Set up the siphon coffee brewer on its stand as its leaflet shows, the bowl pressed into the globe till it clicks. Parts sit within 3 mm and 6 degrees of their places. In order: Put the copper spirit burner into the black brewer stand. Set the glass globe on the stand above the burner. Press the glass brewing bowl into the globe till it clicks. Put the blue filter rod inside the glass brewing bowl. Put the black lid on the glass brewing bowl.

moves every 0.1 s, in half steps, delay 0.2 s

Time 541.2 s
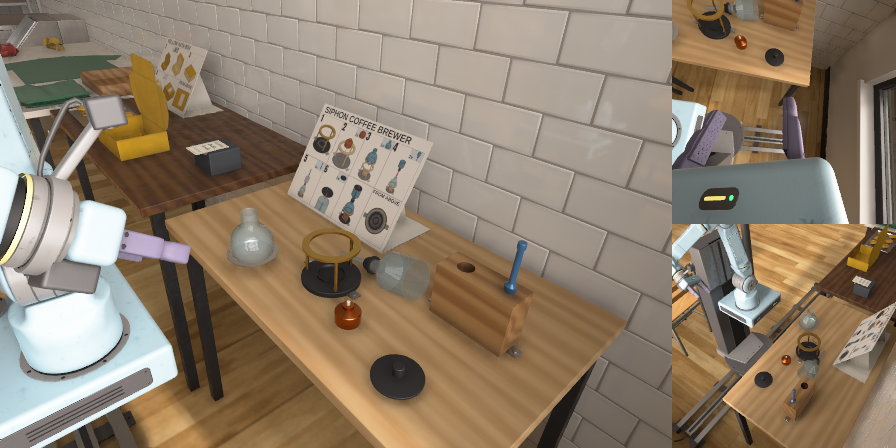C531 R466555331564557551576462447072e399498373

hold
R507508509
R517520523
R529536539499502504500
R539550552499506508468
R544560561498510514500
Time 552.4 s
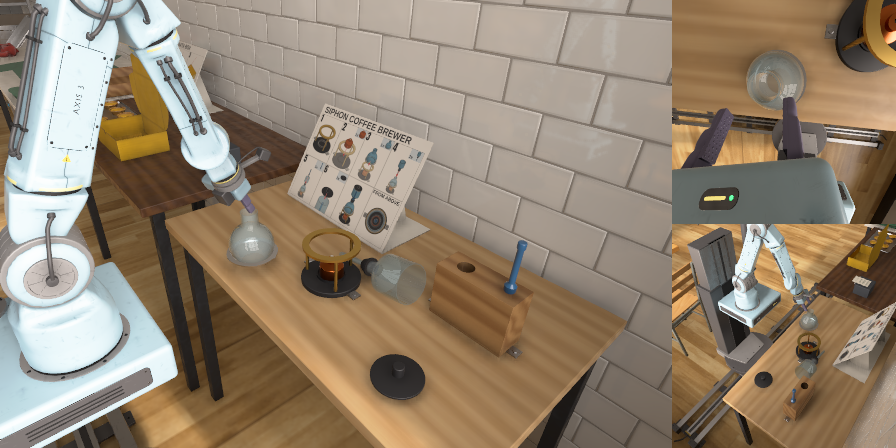C531 R454619468527588539582500443062e420504413

R511538520
R511542520
R510540518
R508530515
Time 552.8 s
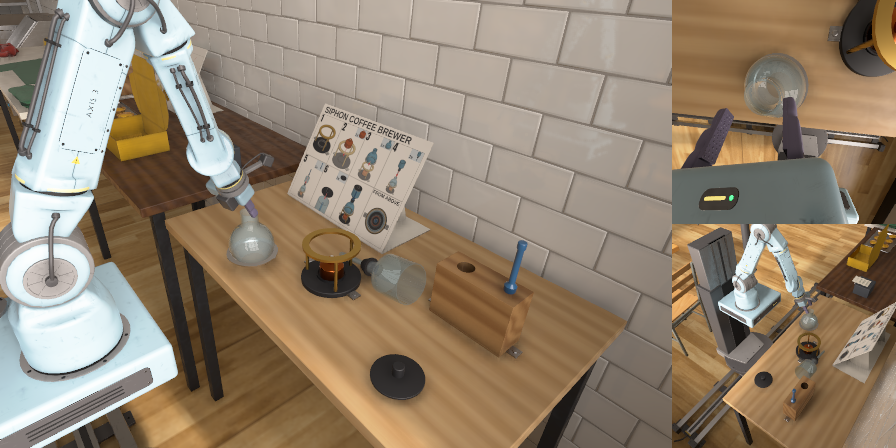C531 R455626471527588539582500443062e429509418

R503514508
hold
hold
R500500500500498500460
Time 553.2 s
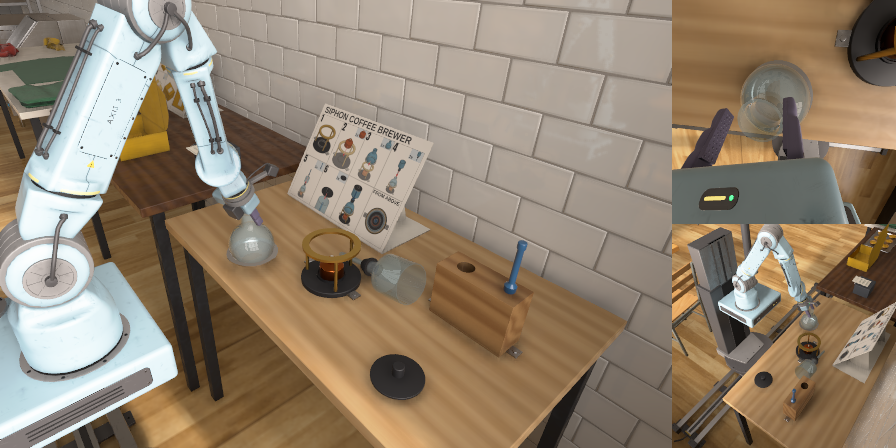C531 R457631474527588539582500443062e434512422

R500500500500498500460
R500500500500500500460
R500500500500500500460
R500500500500500500490
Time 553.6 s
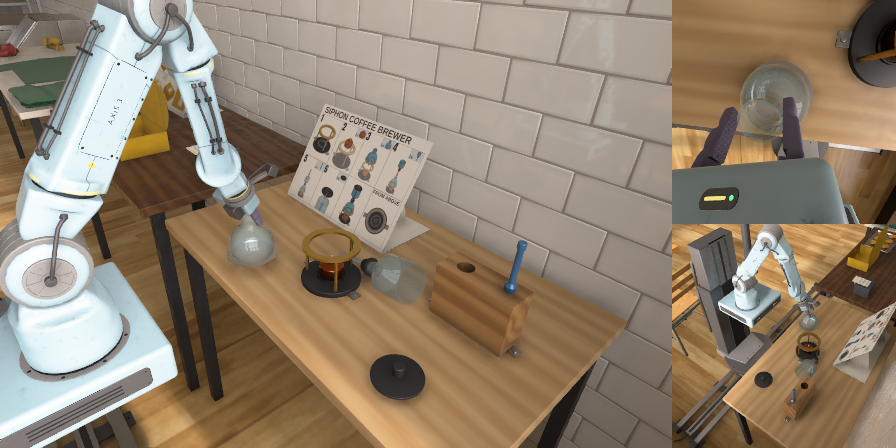C531 R457631474527588539583500444042e434512421

R500500500500500500490
R500500500500500500490
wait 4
R502486498
R505470497
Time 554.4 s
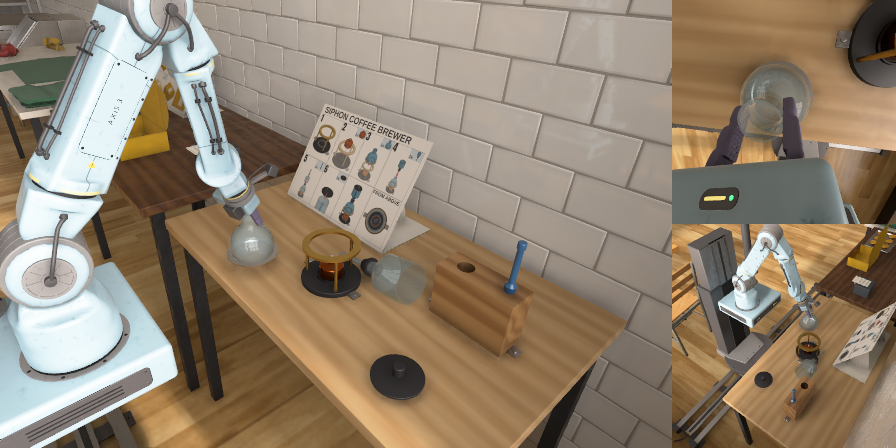C531 R457631474527588539582500443042e434512421

R513448494504500501500
R524432489506500503500
R537420481506500503500
R546416474504498503500
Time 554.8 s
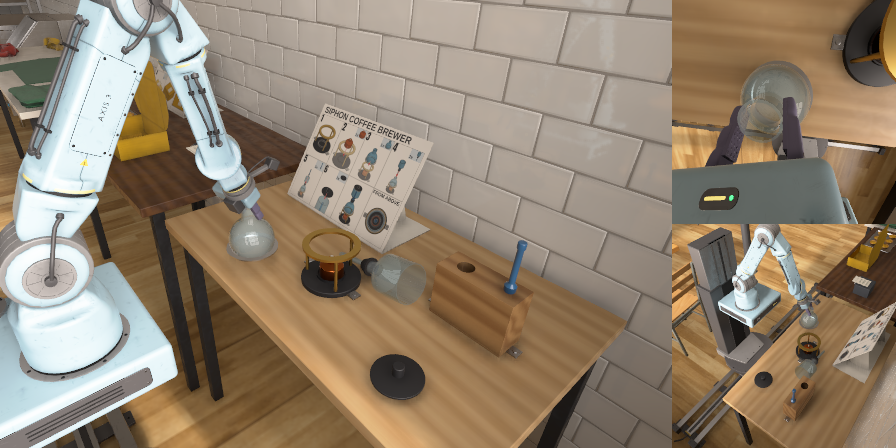C531 R459623473526588540583501444042e427507414

R559418466
R568426461
R578444461498502498500
R589464460496502497500
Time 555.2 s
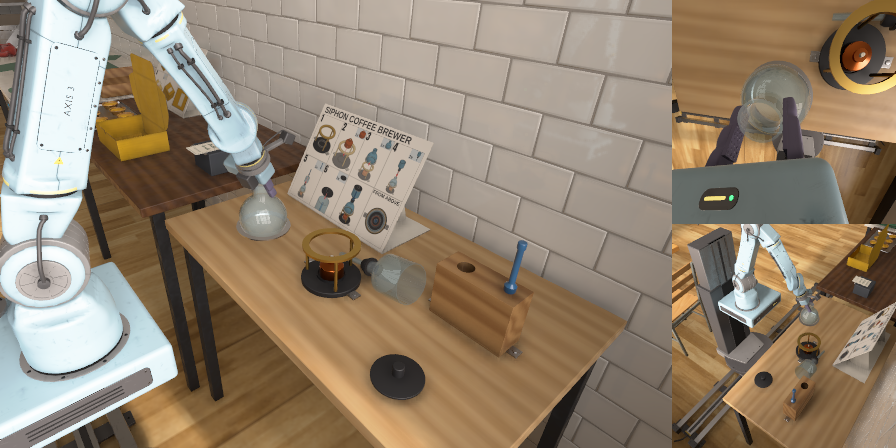C531 R470605467524587542583504445042e419501403

R588488462494502497500
R582508465496502497500
R565516473498502498500
R541516482
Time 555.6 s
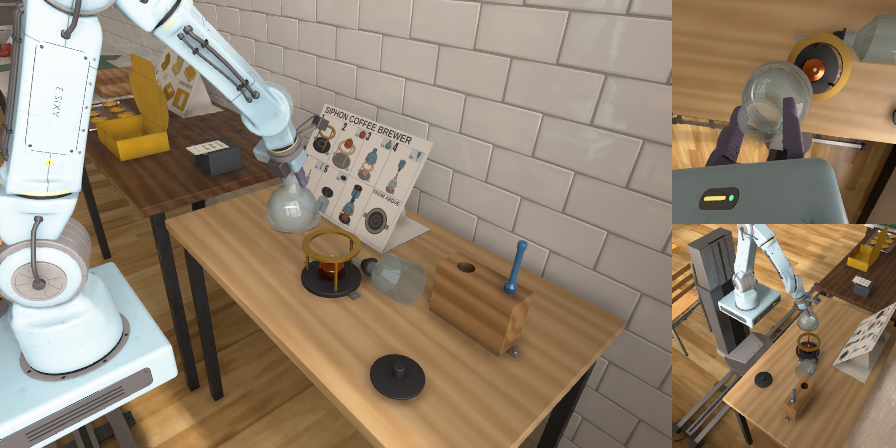C531 R488599458526588539583500444042e425503402

R517508492
hold
hold
hold
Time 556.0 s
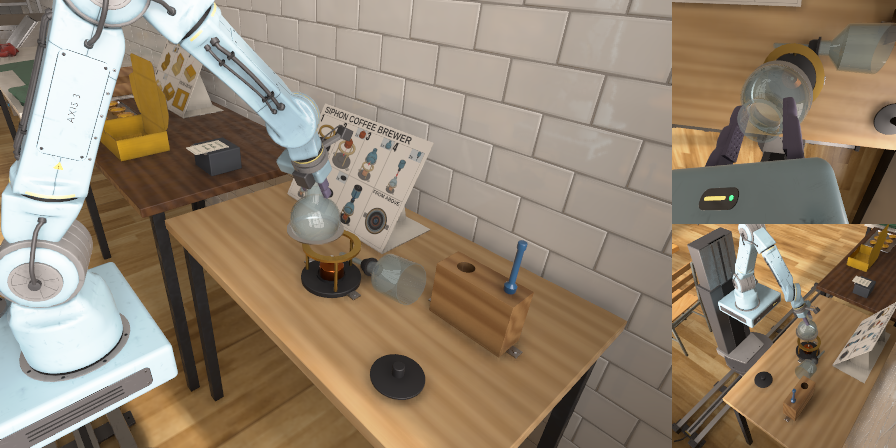C531 R496602455527588539582500443042e430505402

hold
R514502502
R530506504e528512500
R536512505
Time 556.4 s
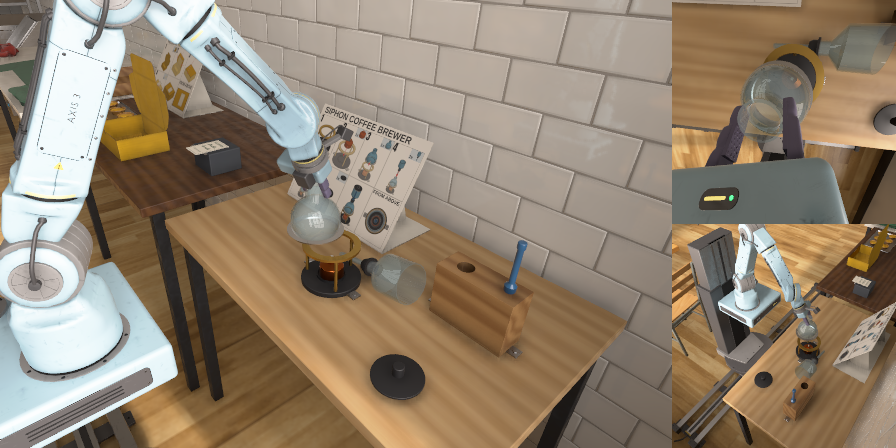C531 R497602455527588539582500443042e430505402

R534516503
R524522503
R516526500
R506524501
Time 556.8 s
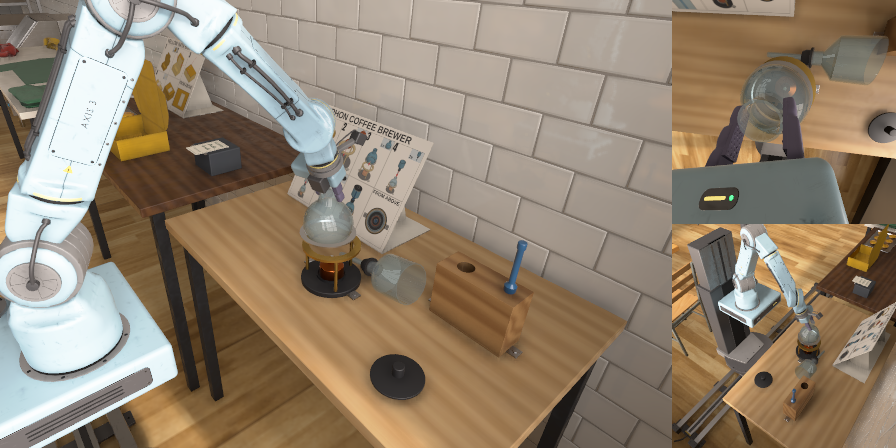C531 R504606456527588538582500443042e438509403

R502520500
R500516500
R500512498
R498508500
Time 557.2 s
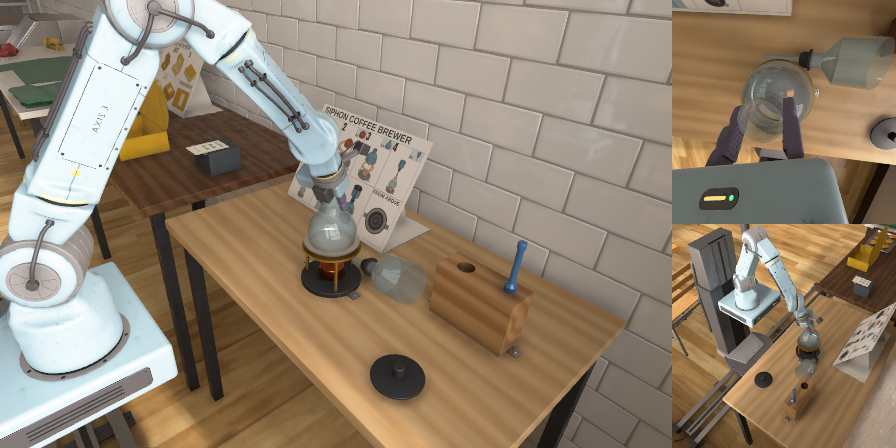C531 R505611456527588539582500443042e441511403

R498502500
hold
hold
R500502500500500500514
hold
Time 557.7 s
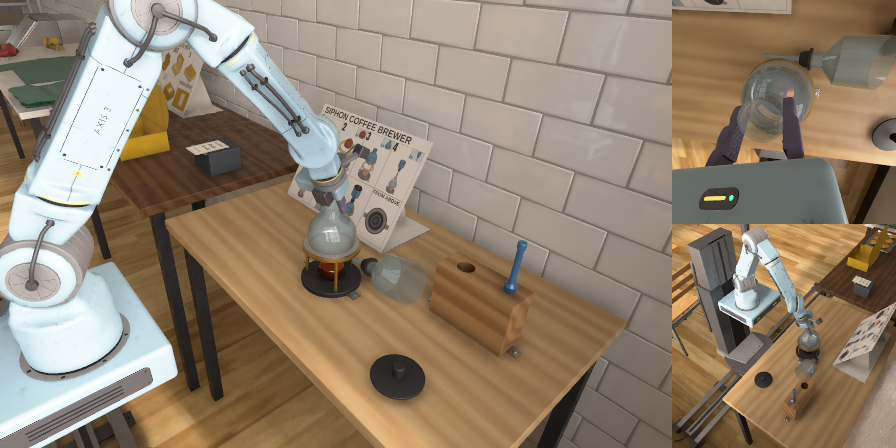C531 R505612456527588539582500443042e442511403

hold
hold
R502500498
R507500495
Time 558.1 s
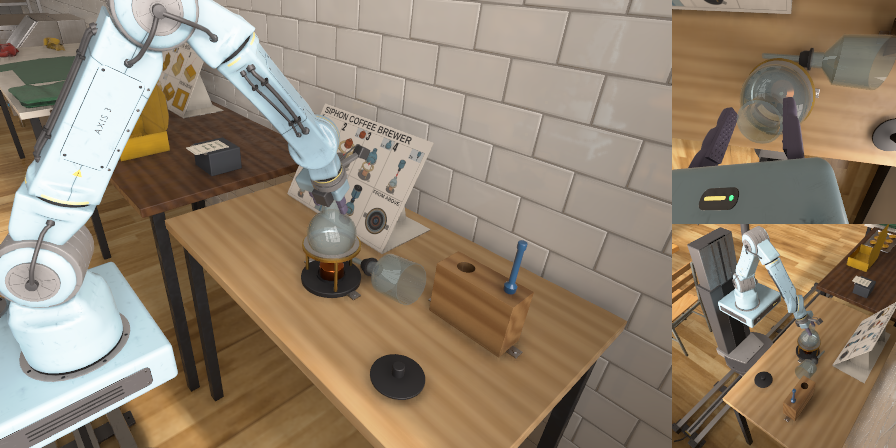C531 R505612456527588539582500443056e442511403

R505490491
R496472485
R486458482
R487454480
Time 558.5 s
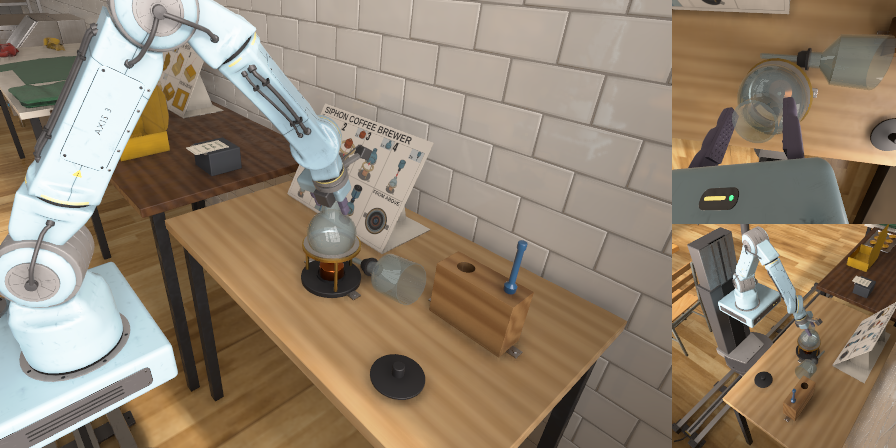C531 R506610454527588539582500443056e440510402

R490456482498496498500
R498458488497488495500
R507462493495480493489
R514468498492472489500
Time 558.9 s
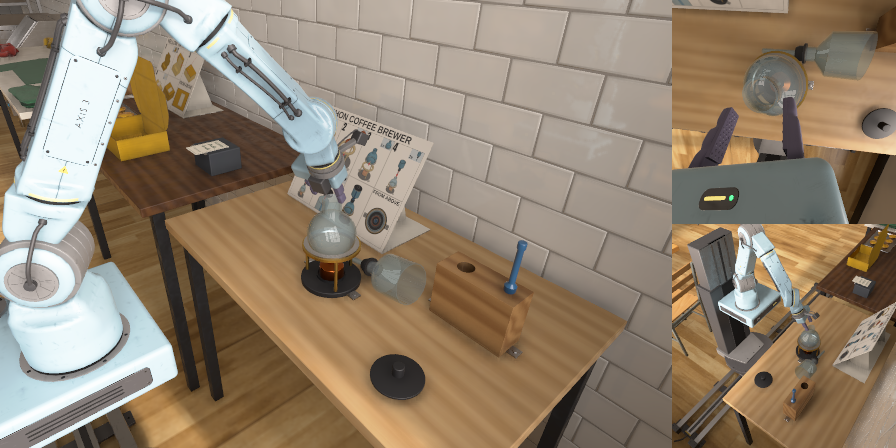C531 R503601450527588539584498445056e433506399

R518476501490468486500
R520484503490466484500
R516492502488458482500
R506498501483444477500e513504482
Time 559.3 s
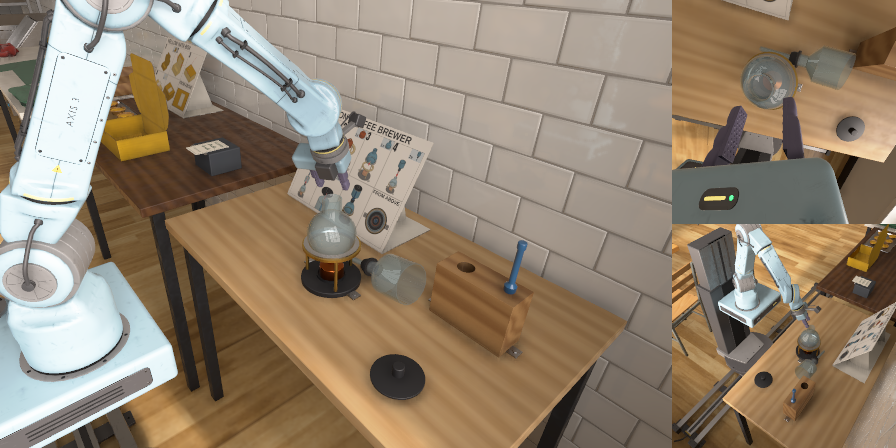C531 R506594450527588539593487465045e433506398

R500500500478430469500
R500500500475416462500
R500500502472406459500
R500500500470402459500
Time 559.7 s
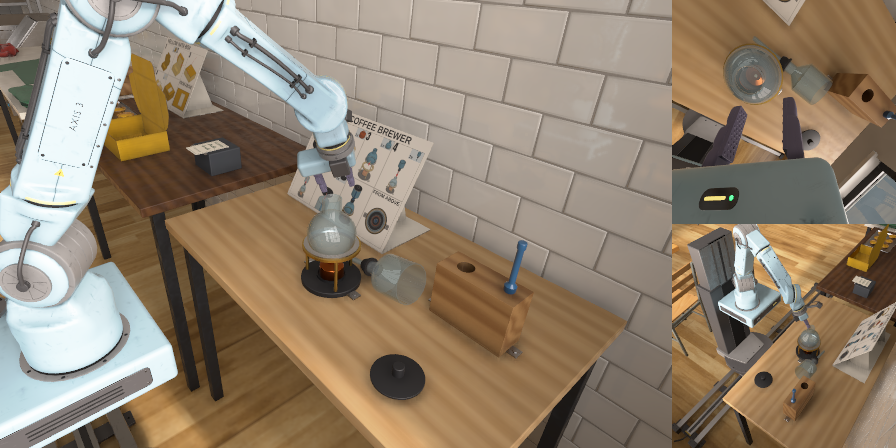C531 R508593450527588539593466512045e435506393

R500500500472404459500
R500500500472404459500e517508468
R500500500472404457500
R500500500472404457500
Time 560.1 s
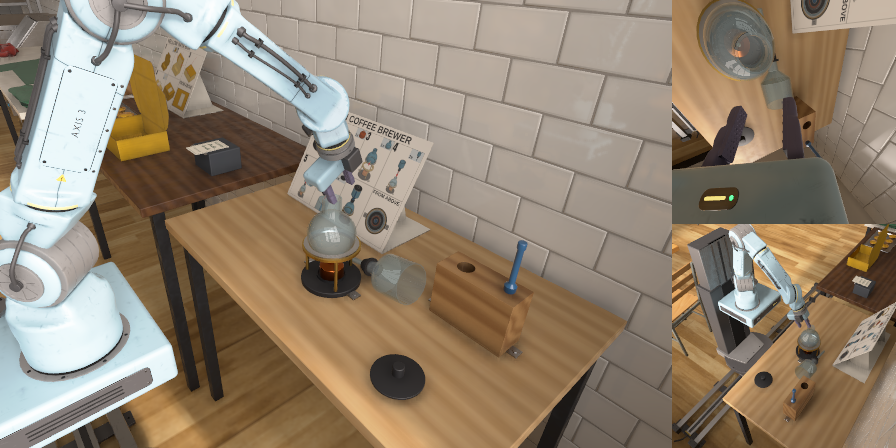C531 R508593450527588539546453575045e438508388

R498500502472404457500
R500500502472404459500
R500500500470404457500
R500500500472402457500e521516465
